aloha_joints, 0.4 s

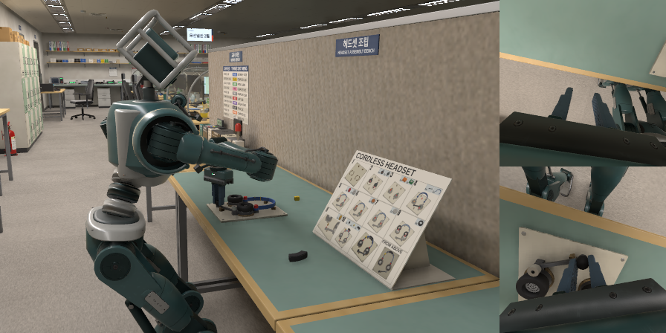R joints 72 -6 -90 101 -107 95 76, 278 117 42, -1 0 -100, -49 87 0, 21. L joints 110 118 -87 134 -82 111 17, 202 449 182, 0 0 -100, -1 -100 0, 37. Torso joints 328. Base. Camera -120 -1472 517, 30 93 -21, 95 -31 0
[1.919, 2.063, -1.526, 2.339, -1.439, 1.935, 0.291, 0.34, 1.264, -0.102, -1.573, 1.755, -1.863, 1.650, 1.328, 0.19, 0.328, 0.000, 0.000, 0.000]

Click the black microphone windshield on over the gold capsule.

[1.919, 2.064, -1.527, 2.340, -1.440, 1.934, 0.291, 0.34, 1.260, -0.102, -1.577, 1.752, -1.866, 1.647, 1.326, 0.29, 0.329, 0.000, 0.000, 0.000]
